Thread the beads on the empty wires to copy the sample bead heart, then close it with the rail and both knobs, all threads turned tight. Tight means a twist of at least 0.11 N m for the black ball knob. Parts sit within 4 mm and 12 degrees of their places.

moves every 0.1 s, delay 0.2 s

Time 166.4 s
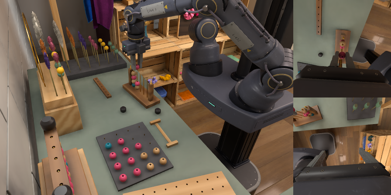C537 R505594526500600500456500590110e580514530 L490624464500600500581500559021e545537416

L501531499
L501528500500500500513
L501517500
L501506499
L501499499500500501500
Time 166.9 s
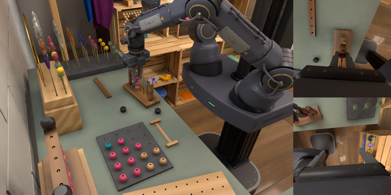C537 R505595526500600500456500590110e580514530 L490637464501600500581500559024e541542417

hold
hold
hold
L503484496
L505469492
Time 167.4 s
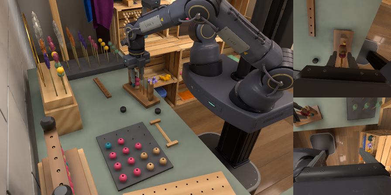C537 R505594526500600500456500590110e581514530 L490637464500600500581500559034e542542417

L506459484
L505459474
L499473460
L494493450
L491508445
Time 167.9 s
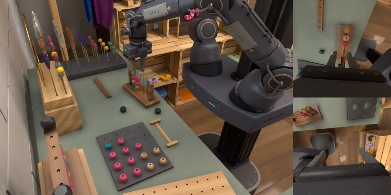C537 R505594526500600500456500590110e580514530 L491621453499600500581500559034e549533408

L491513444
L492517447
L491519448
L491519448
L491519447
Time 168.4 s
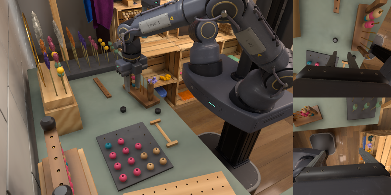C537 R505594526500600500456500590110e580514530 L486628425500600500581500559034e549535393

L492519447
L492520446
L491520446
L491519449
L493516457
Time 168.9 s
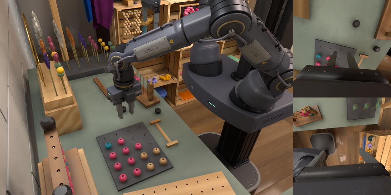C537 R505594526500600500456500590110e581514530 L481638397500600500581500559034e548542380

L494512465
L497506481
hold
L501499500
hold
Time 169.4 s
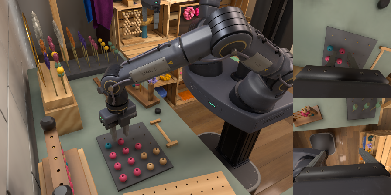C537 R505594526500600500456500590110e581514530 L478644383500600500581500559034e547548374

L501500500
L501507500
L501514500
L501517500
L501515500
L501510500
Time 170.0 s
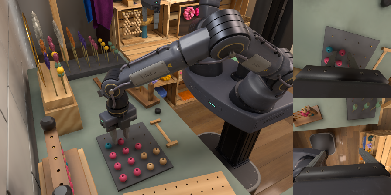C537 R505594526500600500456500590110e581514530 L478649383500600500581500559034e545550374

hold
hold
L501498500500500500485
hold
hold
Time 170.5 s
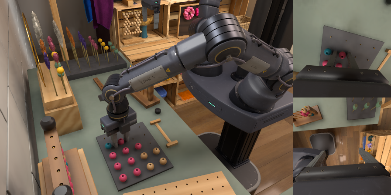C537 R505594526500600500456500590110e581514530 L478651383500600500581500559034e544551374

hold
hold
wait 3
L501485500500500500493e505495497
L502471503
L504464516
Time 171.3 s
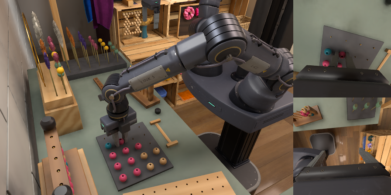C537 R505594526500600500456500590110e581514530 L478651383500600500581500559022e545551374

L506467532500500500504
L507473545
L508480550
L509484552
L509485552
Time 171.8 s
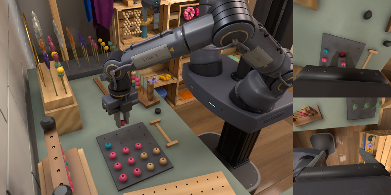C537 R505594526500600500456500590110e581514530 L480635397500600500581500559021e548541381

L509485553
L508485552
L509484552
L509485551
L509485551
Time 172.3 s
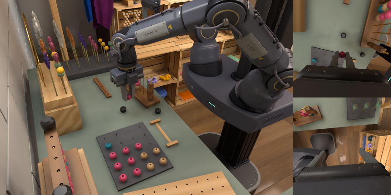C537 R505594526500600500456500590110e580514530 L484628424500600500581500559021e548536395

L509486552
L509489553
L509494551
L508497544
L506499533
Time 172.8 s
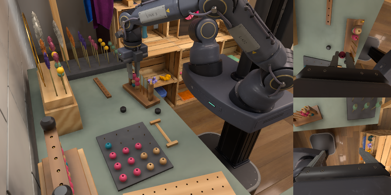C537 R505594526500600500456500590110e580514530 L488621452500600499581500559021e547535410

L504499518
L502499506
L501499500
hold
L501500499
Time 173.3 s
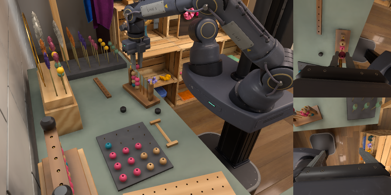C537 R505594526500600500456500590110e580514530 L490621464500600500581500559021e546536416

L501505499
L501510499
L502515499
L502517499
L501520499
L501518500500500501513
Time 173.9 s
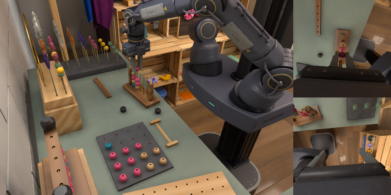C537 R505594526500600500456500590110e580514530 L490626464500600500581500559021e545538416

L501511500
L502504500
hold
hold
hold
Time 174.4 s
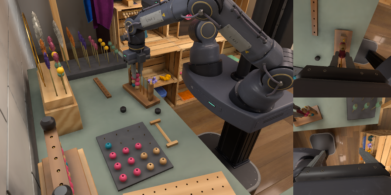C537 R505594526500600500456500590110e580514530 L490632464500600500581501559027e544540417

hold
hold
L503485496
L506471489
L508468474
L507476460
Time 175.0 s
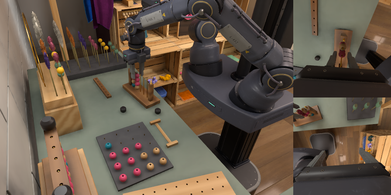C537 R505595526500600500456500590110e580514530 L490629463499600500581501559034e546536415

L504488448
L503499445
L502509445500500499500
L502513444e505501466
L502516446
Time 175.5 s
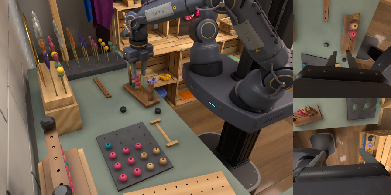C537 R505594526500600500456500590110e580514530 L493622440499600500581500559034e553530398

L502518447
L502519447
L501520446
L501520447
L502519448
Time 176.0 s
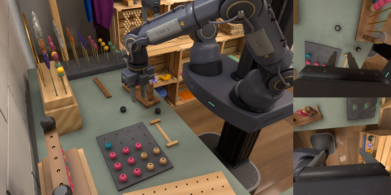C537 R505594526500600500456500590110e580514530 L493631411500600500581500559034e555533383

L502519446
L501519448
L502517455
L502512466
L501506481
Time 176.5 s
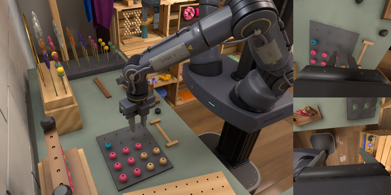C537 R505594526500600500456500590110e580514530 L493641384500600500581500559034e557538371

hold
hold
L501499500
L501500500
L501507500
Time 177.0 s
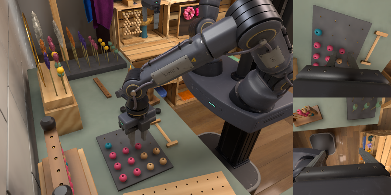C537 R505594526500600500456500590110e580514530 L494644378500600500581500559034e557540369

L501514500
L501517500
L501516500
L501510500
hold
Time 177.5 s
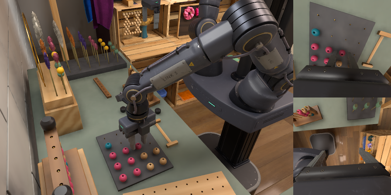C537 R505594526500600500456500590110e580514530 L494649378500600500581500559034e554543369

hold
L501499500500500500485
hold
hold
hold
hold
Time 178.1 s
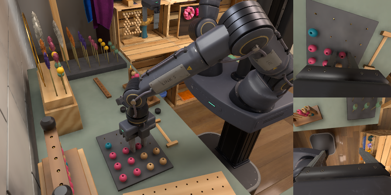C537 R505594526500600500456500590110e580514530 L494651378500600500581500559026e554543368

hold
L501499500500500500497
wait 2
L500485500500500501493
L501471503
L501463516
L501466532
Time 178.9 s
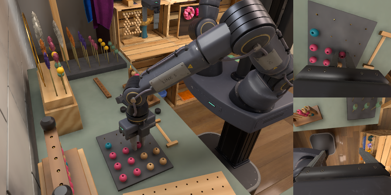C537 R505594526500600500456500590110e580514530 L493646378500600500581500559021e556540369

L501473544
L501479551
L501483552
L501484552
L502484553
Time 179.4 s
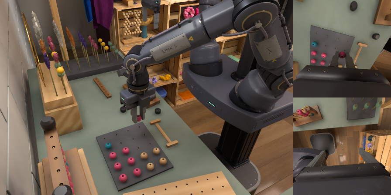C537 R505594526500600500456500590110e580514530 L493633400500600500581501559021e557533379

L502484553
L501484551
L501484551
L501485552
L501487553
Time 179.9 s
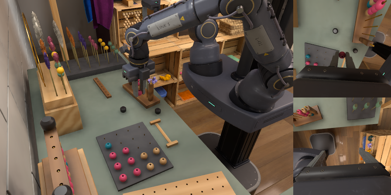C537 R505594526500600500456500590110e580514530 L494625427500600500581500559021e554530393

L501491553
L502495553
L502498546
L502499534
L501499518
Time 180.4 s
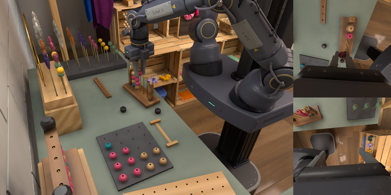C537 R505595526500600500456500590110e580514530 L494621454500600499581500559021e550531409

hold
hold
hold
hold
L501506499
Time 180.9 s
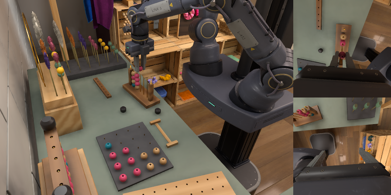C537 R505594526500600500456500590110e580514530 L494621458500600500581500559021e549532412

L502514499
L502521499
L502525499e490511499
L501534499e487515501
L501540499
L501539499
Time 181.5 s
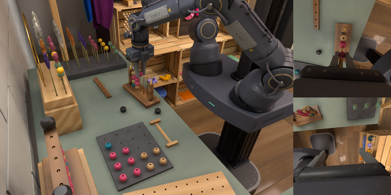C537 R505595526500600500456500590110e580514530 L494630458500600500581500559021e545537412

L501530500500500500513
L501516500
hold
hold
hold
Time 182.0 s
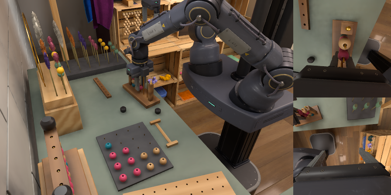C537 R505594526500600500456500590110e580514530 L494646458500600500581500559021e541543414

hold
hold
hold
L503484497
L504468495
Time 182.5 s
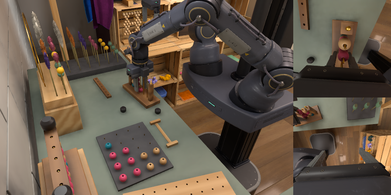C537 R505594526500600500456500590110e580514530 L494645458500600500581500559034e541542414

L506453493
L506449489
L503455477
L499469464
L496486452
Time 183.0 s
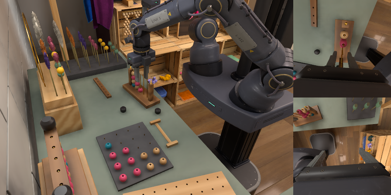C537 R505594526500600500456500590110e580514530 L496626455500600500581500559034e550532407

L493500446
L492511444
L492515445
L493517447
L493518447
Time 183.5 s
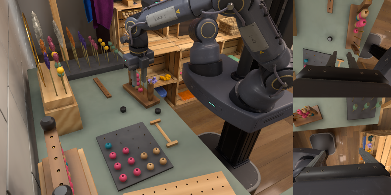C537 R505594526500600500456500590110e580514530 L492624429500600500581500559034e553531392

L493519447
L492519446
L492518446
L492518445
L492518447
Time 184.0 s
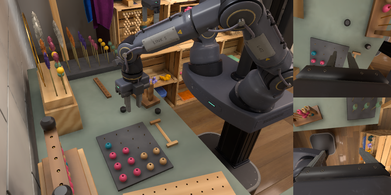C537 R505594526500600500456500590110e580514530 L488634401500600500581500559034e553537379

L493518449500500501500
L494515457
L496511466
L498506480
hold
